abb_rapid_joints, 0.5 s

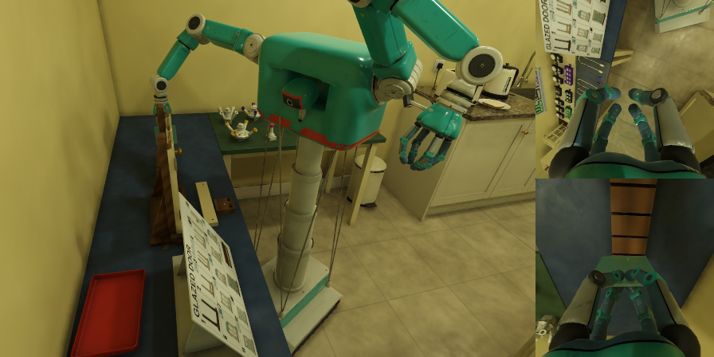R joints 27 98 -79 85 108 -41 59, 241 -671 930, -3 -2 -100, 30 -95 1, 5, tips 0 -10 123, 10 0 123, 0 9 124, -9 0 123. L joints 141 16 117 135 -112 -73 -75, 274 442 1261, 30 -15 -94, -81 -56 -16, 19, tips 0 16 123, 17 0 123, 0 -16 123, -17 0 123. Torso joints 613. Base. Camera 940 606 1585, -63 -55 -55, -69 72 7
T_ROB_R: MoveAbsJ [26.7,98.3,-78.7,85.4,108.4,-40.5,59.3], vmax, fine, tool0;
T_ROB_R: g_MoveTo 5.2;
T_ROB_R: Set_thumb [0.0,-9.7,123.1];
T_ROB_R: Set_index [9.6,0.0,123.1];
T_ROB_R: Set_middle [0.0,9.0,123.6];
T_ROB_R: Set_ring [-9.3,0.0,122.8];
T_ROB_L: MoveAbsJ [141.1,15.6,117.3,134.5,-112.1,-72.5,-75.4], vmax, fine, tool0;
T_ROB_L: g_MoveTo 19.4;
T_ROB_L: Set_thumb [0.0,16.4,122.9];
T_ROB_L: Set_index [16.8,0.0,123.1];
T_ROB_L: Set_middle [0.0,-16.4,122.9];
T_ROB_L: Set_ring [-16.8,0.0,123.0];
Set_torso [612.9];
Set_base [0.0,0.0,0.0];

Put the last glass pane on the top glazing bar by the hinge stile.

T_ROB_R: MoveAbsJ [32.1,108.2,-73.7,107.2,101.1,-50.8,58.6], vmax, fine, tool0;
T_ROB_R: g_MoveTo 0.0;
T_ROB_R: Set_thumb [0.0,-3.7,119.7];
T_ROB_R: Set_index [1.2,0.0,119.0];
T_ROB_R: Set_middle [0.0,-1.0,118.0];
T_ROB_R: Set_ring [-2.3,0.0,119.2];
T_ROB_L: MoveAbsJ [141.0,15.7,117.3,134.5,-112.1,-72.5,-75.4], vmax, fine, tool0;
T_ROB_L: g_MoveTo 19.3;
T_ROB_L: Set_thumb [0.0,16.1,122.8];
T_ROB_L: Set_index [17.6,0.0,123.1];
T_ROB_L: Set_middle [0.0,-17.1,123.4];
T_ROB_L: Set_ring [-17.0,0.0,123.0];
